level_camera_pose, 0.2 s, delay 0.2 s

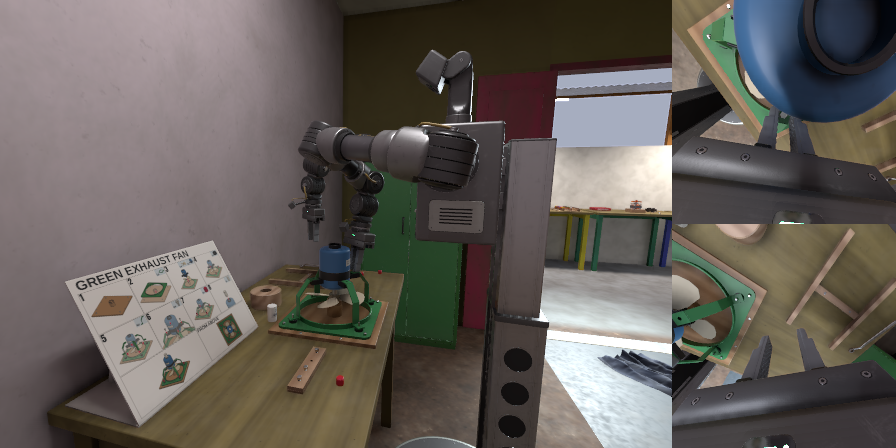R -89 237 1261, 0 100 0, -50 0 87, 36. L 65 296 1047, -13 99 -8, -55 -1 84, 16. Base. Camera 459, 0 14 99, 100 0 0
R478559565500600500450500587036 L516574512487599492445499584016 B500500500

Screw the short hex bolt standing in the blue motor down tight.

L516575512486599492401487505016
